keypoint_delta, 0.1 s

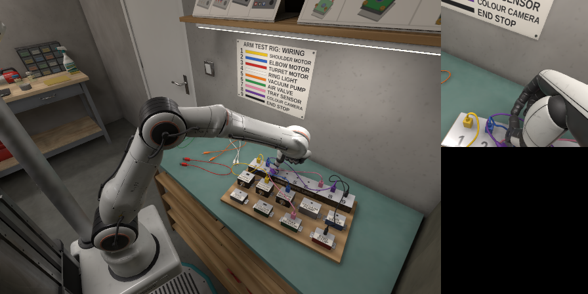R 220 651 733, -25 94 24, 69 0 72, 0, tips 24 56 156, 26 74 158, 9 62 105, -14 57 94, -30 56 85. Base. Camera 731, -4 60 80, 100 7 0

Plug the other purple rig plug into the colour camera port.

R500495499t502516491i503484490m500500495r500500496l500500496 B500500500
